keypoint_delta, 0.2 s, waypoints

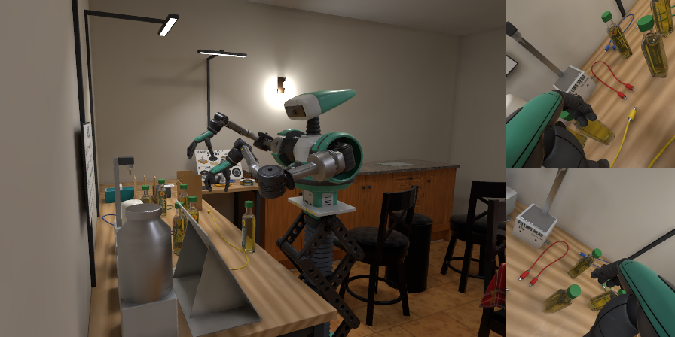R -261 189 1677, -1 100 0, -96 -1 -28, 96, tips 15 -12 123, 21 106 124, 4 106 125, -13 107 122, -28 104 102. L -155 307 1456, -3 100 3, 100 3 0, 54, tips 15 -12 124, 24 -81 125, 6 -81 125, -10 -40 66, -21 -39 59. Base. Camera 547, 0 15 99, 100 -1 0

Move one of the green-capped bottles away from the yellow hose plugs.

R500500499 L460486483506501491497501501t500500500i500500500m500500500r500500500l500500500 B500500500
